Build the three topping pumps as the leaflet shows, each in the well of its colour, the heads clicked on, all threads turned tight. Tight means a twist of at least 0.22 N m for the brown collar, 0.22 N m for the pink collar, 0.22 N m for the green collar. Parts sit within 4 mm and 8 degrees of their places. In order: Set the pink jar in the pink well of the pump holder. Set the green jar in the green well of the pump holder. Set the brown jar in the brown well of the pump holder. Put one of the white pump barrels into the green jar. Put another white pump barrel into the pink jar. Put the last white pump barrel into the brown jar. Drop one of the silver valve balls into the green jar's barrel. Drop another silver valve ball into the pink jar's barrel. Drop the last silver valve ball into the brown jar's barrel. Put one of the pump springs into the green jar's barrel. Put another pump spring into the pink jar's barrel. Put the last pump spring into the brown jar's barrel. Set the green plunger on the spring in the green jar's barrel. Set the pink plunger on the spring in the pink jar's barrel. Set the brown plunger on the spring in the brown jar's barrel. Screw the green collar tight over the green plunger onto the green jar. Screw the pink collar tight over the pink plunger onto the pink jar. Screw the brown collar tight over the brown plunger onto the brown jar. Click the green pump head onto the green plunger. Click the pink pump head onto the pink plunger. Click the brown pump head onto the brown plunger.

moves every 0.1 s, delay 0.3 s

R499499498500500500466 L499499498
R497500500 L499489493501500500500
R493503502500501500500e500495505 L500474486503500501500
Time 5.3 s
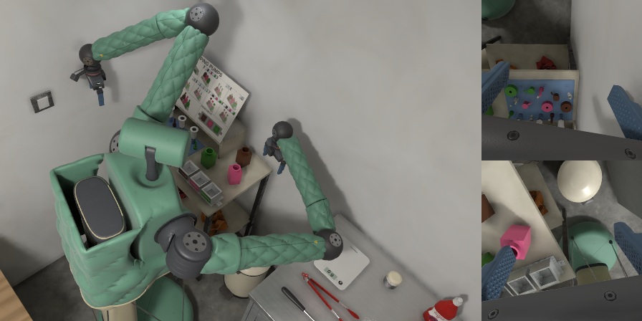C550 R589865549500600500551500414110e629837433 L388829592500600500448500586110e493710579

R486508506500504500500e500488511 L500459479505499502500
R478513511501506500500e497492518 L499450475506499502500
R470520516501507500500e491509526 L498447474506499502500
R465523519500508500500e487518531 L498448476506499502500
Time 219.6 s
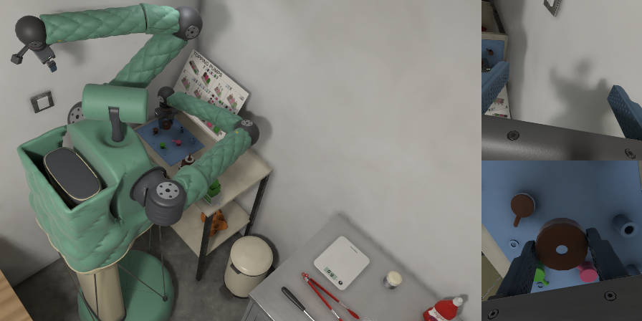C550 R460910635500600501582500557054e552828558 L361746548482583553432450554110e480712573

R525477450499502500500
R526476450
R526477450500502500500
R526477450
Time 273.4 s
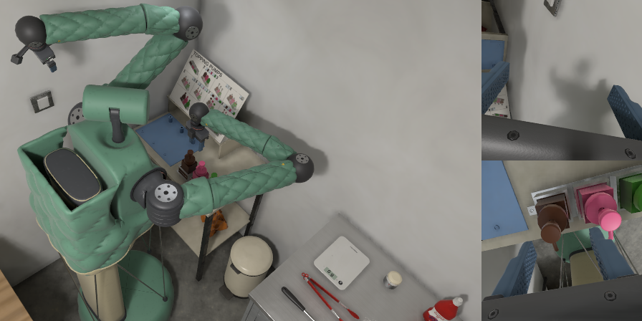C550 R502872573500600500568500427060e602808499 L361745548482583553432450554110e479712574

hold
R498499500
hold
hold
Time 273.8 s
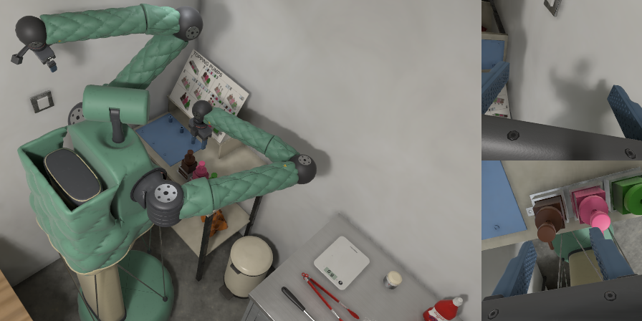C550 R503869573500600500568500427060e603807498 L361745548482583553432450554110e479712574

hold
hold
hold
hold
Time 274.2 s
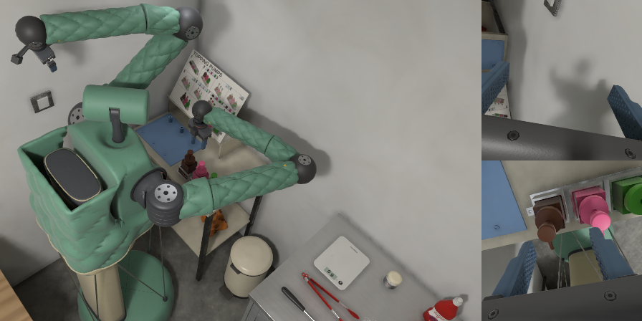C550 R503869573500600500568500427060e603807498 L361746548482583553432450554110e479712574

hold
hold
hold
hold
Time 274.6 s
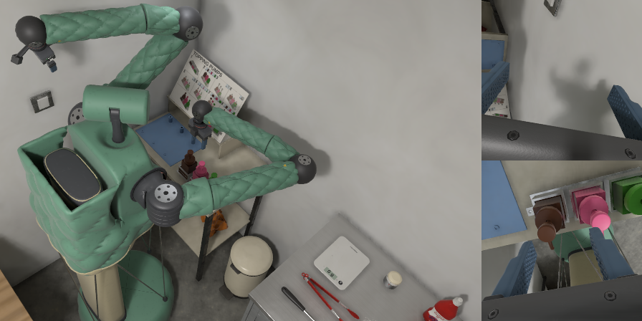C550 R503869573500600500568500427060e603807498 L361746548482583553432450554110e479712574

done
